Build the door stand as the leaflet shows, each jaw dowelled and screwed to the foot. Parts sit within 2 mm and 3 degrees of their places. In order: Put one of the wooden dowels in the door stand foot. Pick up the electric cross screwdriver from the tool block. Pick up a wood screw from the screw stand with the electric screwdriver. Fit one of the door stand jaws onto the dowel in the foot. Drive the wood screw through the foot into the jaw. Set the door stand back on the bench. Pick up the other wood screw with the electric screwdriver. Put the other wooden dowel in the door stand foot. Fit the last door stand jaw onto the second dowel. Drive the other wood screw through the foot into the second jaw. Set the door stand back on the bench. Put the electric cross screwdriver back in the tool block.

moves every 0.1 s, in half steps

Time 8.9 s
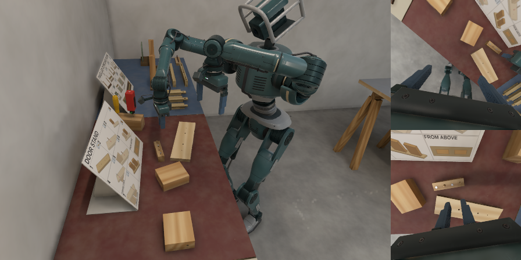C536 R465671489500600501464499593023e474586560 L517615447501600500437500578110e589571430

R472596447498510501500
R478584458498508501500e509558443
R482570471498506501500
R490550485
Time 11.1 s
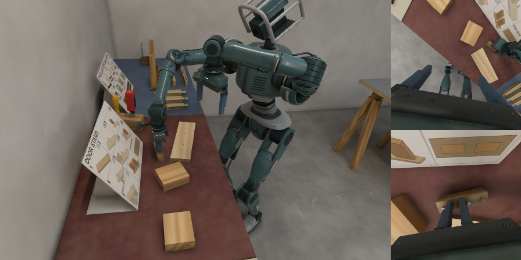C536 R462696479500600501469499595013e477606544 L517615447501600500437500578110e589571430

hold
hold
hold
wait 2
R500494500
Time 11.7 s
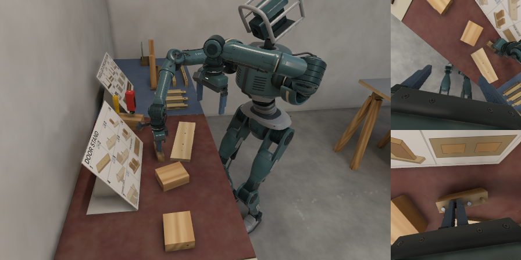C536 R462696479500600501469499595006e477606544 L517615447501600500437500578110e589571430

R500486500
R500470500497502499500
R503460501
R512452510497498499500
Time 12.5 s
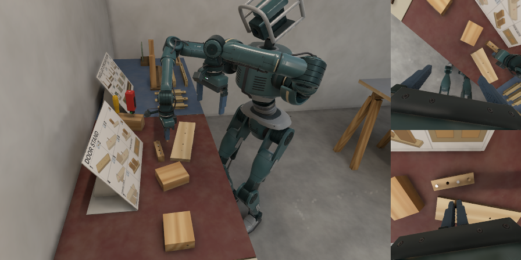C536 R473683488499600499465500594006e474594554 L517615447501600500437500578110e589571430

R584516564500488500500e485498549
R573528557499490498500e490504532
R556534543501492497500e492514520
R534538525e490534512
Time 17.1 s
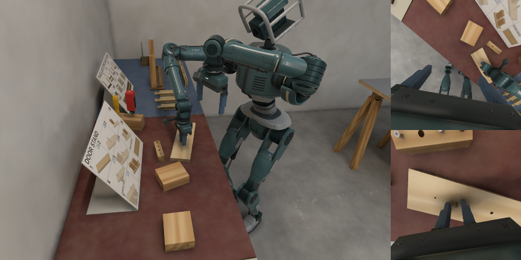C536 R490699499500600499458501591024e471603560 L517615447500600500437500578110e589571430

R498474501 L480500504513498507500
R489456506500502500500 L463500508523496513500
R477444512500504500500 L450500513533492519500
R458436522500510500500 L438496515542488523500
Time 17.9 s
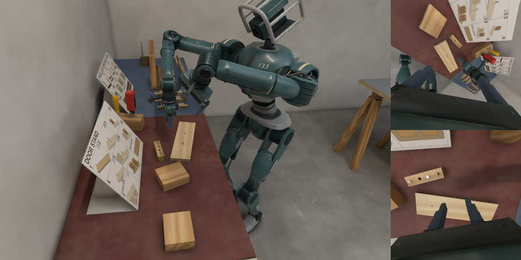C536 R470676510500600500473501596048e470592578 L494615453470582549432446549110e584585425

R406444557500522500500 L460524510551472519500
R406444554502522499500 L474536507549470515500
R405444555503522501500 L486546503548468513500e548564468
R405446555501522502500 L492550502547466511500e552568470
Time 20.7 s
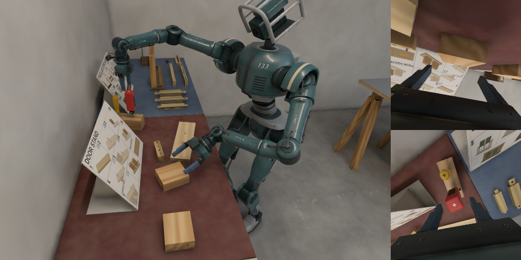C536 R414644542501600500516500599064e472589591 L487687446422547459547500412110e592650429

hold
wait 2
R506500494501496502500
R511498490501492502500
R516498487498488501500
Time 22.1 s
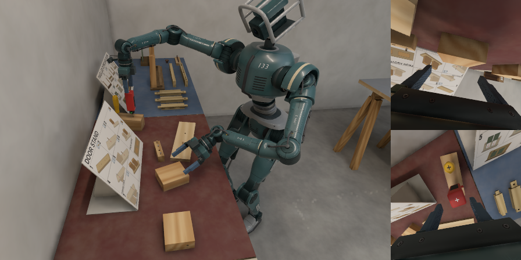C536 R418646539500600500507500600064e472589592 L487687446422547459547500412110e592650429

R501534502e499506503
R500534500
R500532500
R500528500
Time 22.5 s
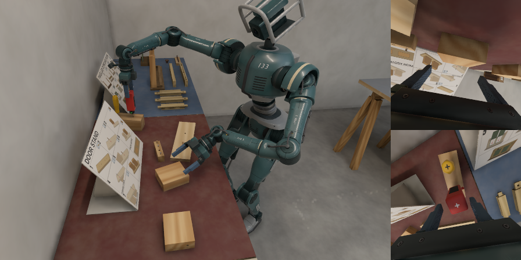C536 R418653539500600500508500600064e472591592 L487687446422547459547500412110e592650429

R501528502
R500530500
R500534500
R500538500
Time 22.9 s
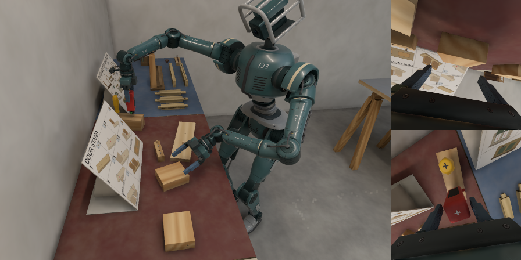C536 R418659539500600500508500600064e471593592 L487687446422547459547500412110e592650429

R500542500
R500540500
R500536500
R500524500
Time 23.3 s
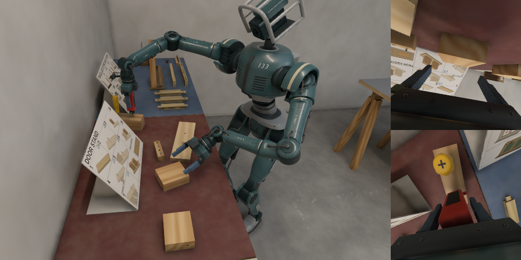C536 R418667539500600500508500600064e470597592 L487687446422547459547500412110e592650429

R500512500
R500504500
hold
R500500500500500500460
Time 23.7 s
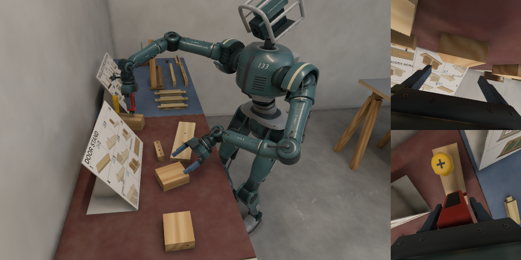C536 R418668539500600500508500600064e470597591 L487687446422547459547500412110e592650429

R500500500500500500460
R500500500500500500460
R500500500500500500460
R500500500500500500460
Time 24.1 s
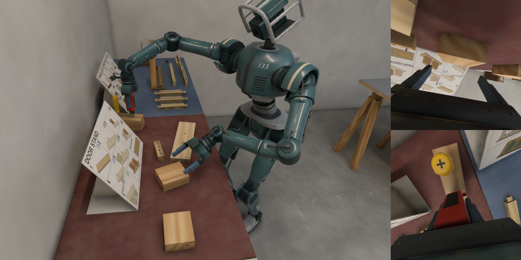C536 R418668539500600500508500600044e470597591 L487687446422547459547500412110e592650429

R500500500500500500490
R500500500500500500490
R500500500500500500490
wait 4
R500494500
R500486500
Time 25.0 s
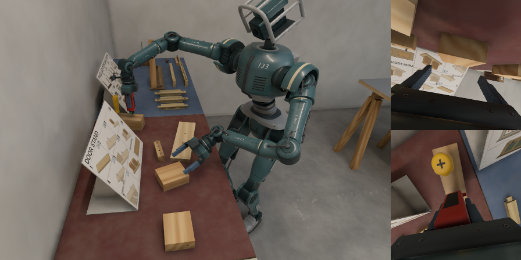C536 R418668539500600500508500600044e470597592 L487687446422547459547500412110e592650429

R500468500
R500450500
R502428499e505470502
R504418495e509462500
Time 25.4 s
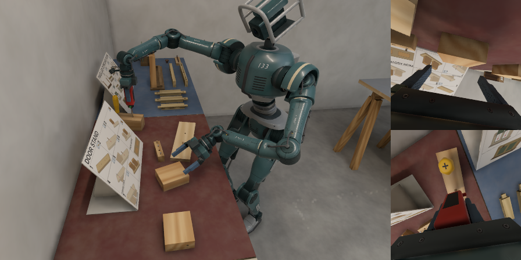C536 R418657539500600500508500600044e471594592 L487687446422547459547500412110e592650429

R513420482500494500500
R524432465499484498500
R537452442500474500500
R550474424500466500500
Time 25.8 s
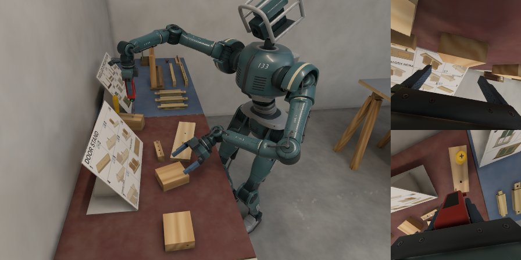C536 R424645530500600500494500600044e472588590 L487687446422547459547500412110e592650429

R562492408500460500500
R568500401500456500500e501488445
R570504397500454500500e503488437
R568504398500454500500e505492432
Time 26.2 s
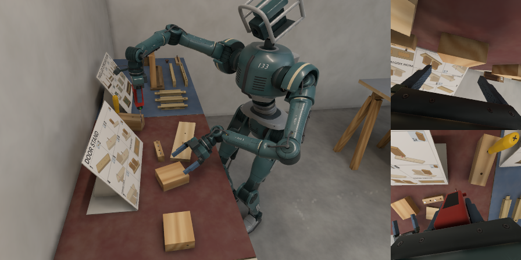C536 R438645510500600500463500593044e472585579 L487687446422547459547500412110e592650429

R570504397499454498500e507498428
R568502398499456498500e510500425
R568502398500456500500e514504420
R568504398500456500500e520508417
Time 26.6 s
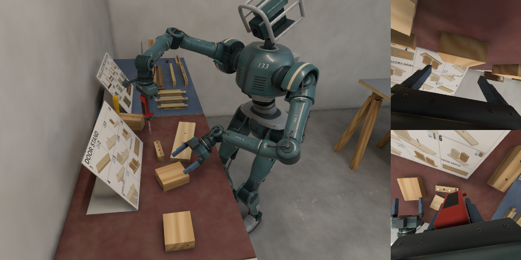C536 R453646488500600500435500576044e474585562 L487687446422547459547500412110e592650429

R562510408500458500500e523510424
R553516420498464501500e523512431
R540522443498474501500e517514450
R525524462500484500500e513514468
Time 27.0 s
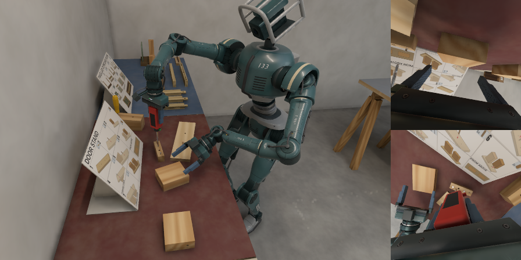C536 R463650473500600500419500558044e479588548 L487687446422547459547500412110e592650429

R513520482499492498500
R503516494
R500508500
hold
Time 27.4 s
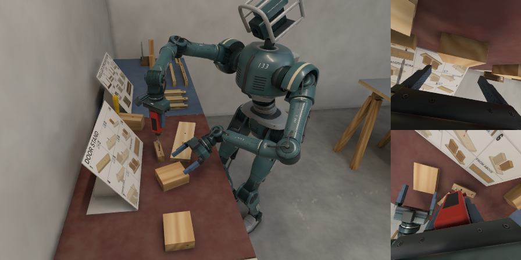C536 R464653472501600500418501557044e479590545 L487687446422547459547500412110e592650429

hold
R503500501
R503506501501500502500
R503512501
R504518500
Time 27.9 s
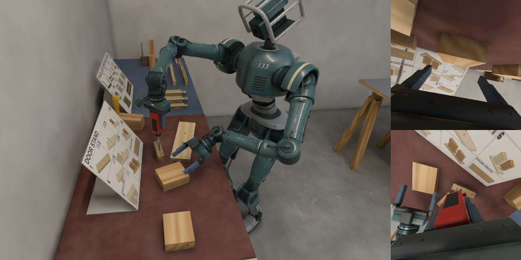C536 R464655472500600500418500557044e479591545 L487687446422547459547500412110e592650429

R504520500
R503520501
R503518501
R503516501
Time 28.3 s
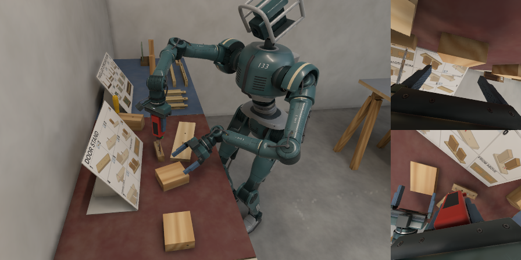C536 R465659472500600500418500557044e478592545 L487687446422547459547500412110e592650429

R501518502
R498520501
R498518501500500500500
hold
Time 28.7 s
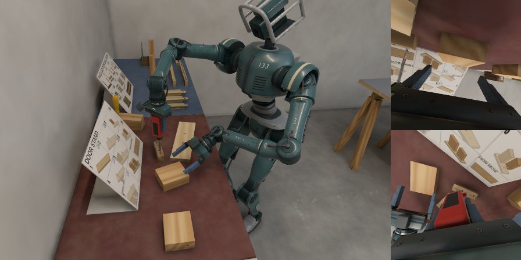C536 R465659472500600500418500557044e478593545 L487687446422547459547500412110e592650429

R498510501
R498500501
R498482501
R500462500
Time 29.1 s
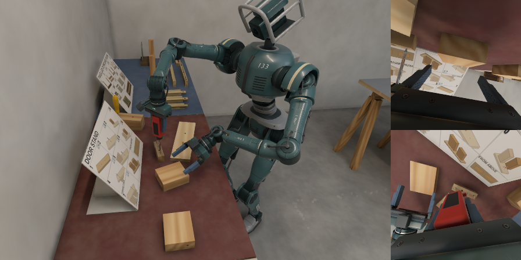C536 R465659472500600500418500557044e478592545 L487687446422547459547500412110e592650429

R500442500
R502440499
R500452500
R500468500
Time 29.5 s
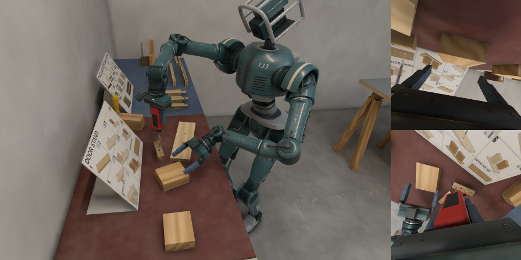C536 R465648472500600500418500557044e479588546 L487687446422547459547500412110e592650429

R500482500 L500500500
hold
hold
hold
L504500498
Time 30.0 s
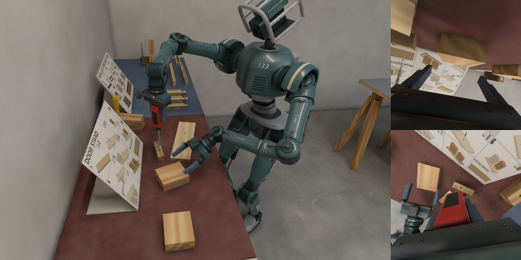C536 R465646472500600500418500557044e480587546 L487687446422547459547500412110e592650429

L506500494
L509500491
L509498491
L506498494
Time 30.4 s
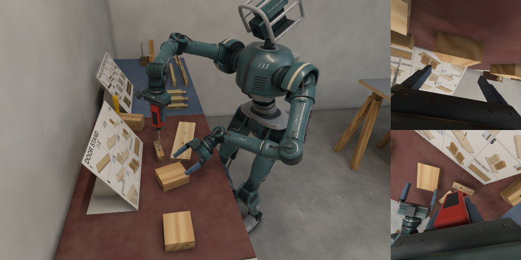C536 R465646472500600500418500557044e480587546 L489687444422547459547500412110e594650428

L504500498500502500500
L500500500
hold
hold
hold
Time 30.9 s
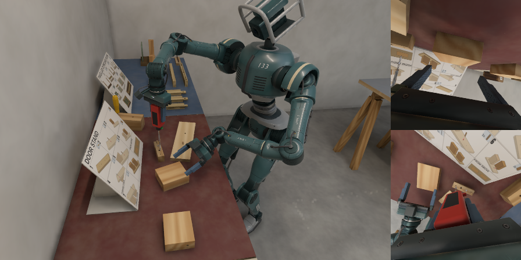C536 R465646472500600500418500557044e480587546 L489687444422547459546500411110e595649428

L496508500500498500500
L488520499
L481532499502498499500
L478538496502498499500
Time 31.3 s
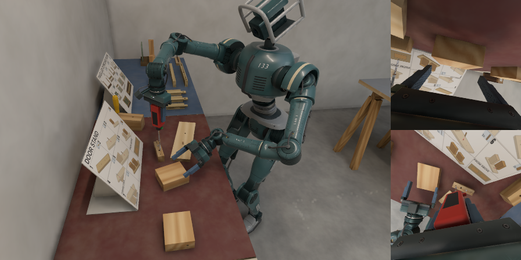C536 R465646472500600500418500557044e480587546 L487689444422547459547500412110e593651429

L479534495500498500500
L483530493
L485524492
L485522492
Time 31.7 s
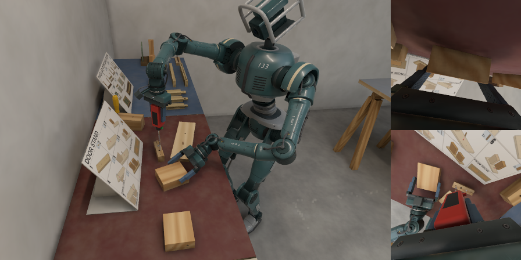C536 R465646472500600500418500557044e480587546 L482697443423547458548500412110e590653432

L485522492
L485522492
L486520494
L487518493
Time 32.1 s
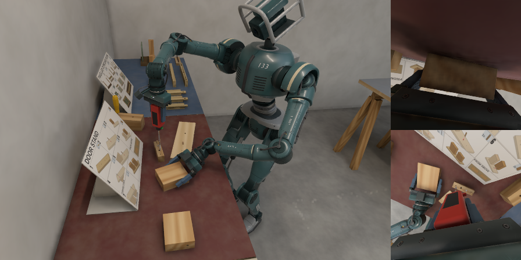C536 R465646472500600500418500557044e480587546 L479701441423547458548500412110e587655435

L493512495
L496506497
hold
hold
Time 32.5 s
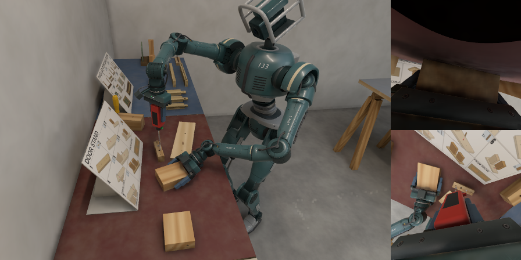C536 R465646472500600500418500557044e480587546 L478703440423547458548500412110e586655436

L500500500500500500460
L500498500500500500460
L500498500500500500460
L500498500500500500490
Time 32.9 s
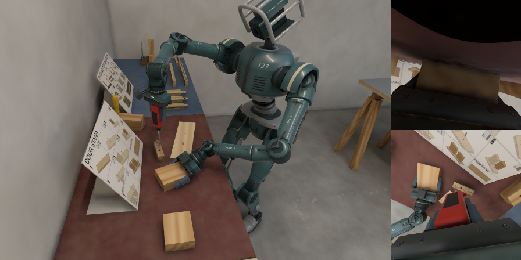C536 R465646472500600500418500557044e480587546 L478703440423547458548500412100e586655436

L500498500500500500490
L500498500500500500490
hold
hold
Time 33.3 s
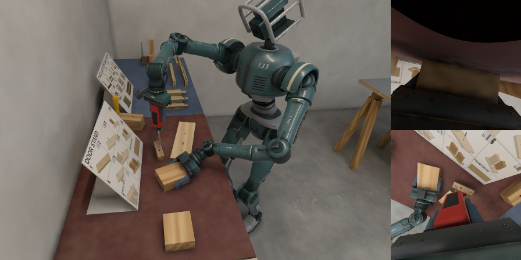C536 R465646472500600500418500557044e480587546 L478703440423547458548500412100e586655436

hold
hold
hold
hold
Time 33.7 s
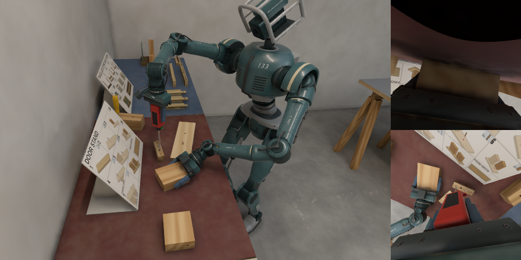C536 R465646472500600500418500557044e480587546 L478703440423547458548500412100e586655436

hold
hold
L500488500
L500478500
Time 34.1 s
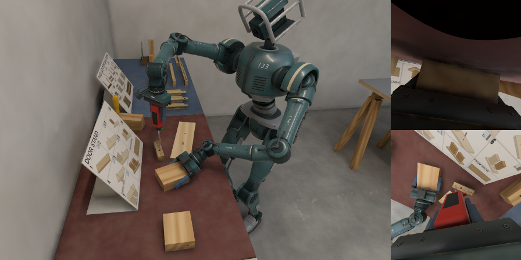C536 R465646472500600500418500557044e480587546 L478703440423548458548500412100e586655435

L502462499503496501500
L506452499505494502500
L509446495514488504500
L513446491521480505500
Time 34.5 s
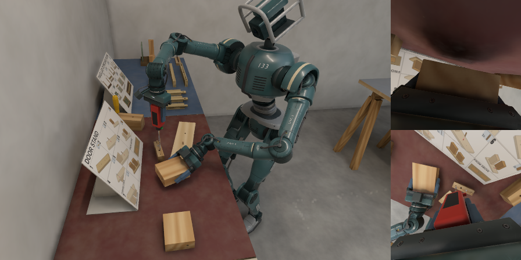C536 R465646472500600500418500557044e480587546 L479694440424549457552505415100e587652433

L519454490531470506500
L524464490536464508500
L528470490539460509500
L528472492541458510500
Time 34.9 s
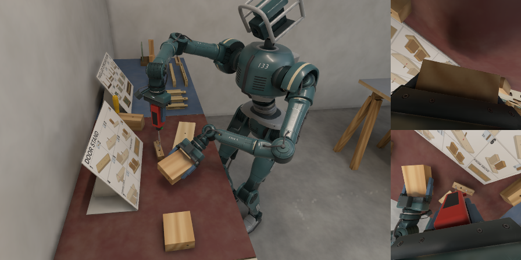C536 R465646472500600500418500557044e480587546 L483686438433556452570527434100e588652432

L528472497541458510500
L527474504541460510500
L527472508541460510500
L526472511541460510500
